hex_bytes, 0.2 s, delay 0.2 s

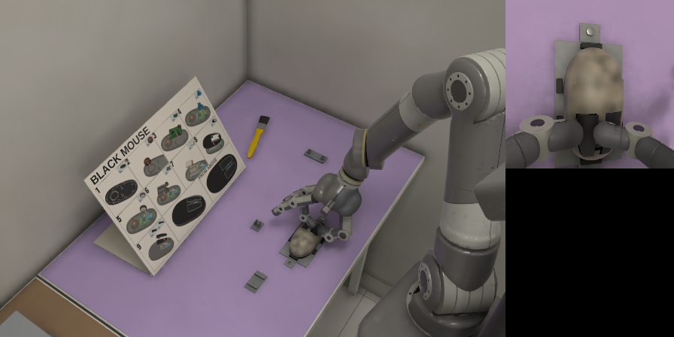R 156 1179 876, -37 93 -10, -77 -24 58, 8, tips 0 -18 157, 30 100 173, 0 13 160, -30 101 174. Base. Camera 1220, 0 74 68, 100 0 0

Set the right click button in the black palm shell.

8007FF805800800800F548007E7805800800800800828813800800800800800800
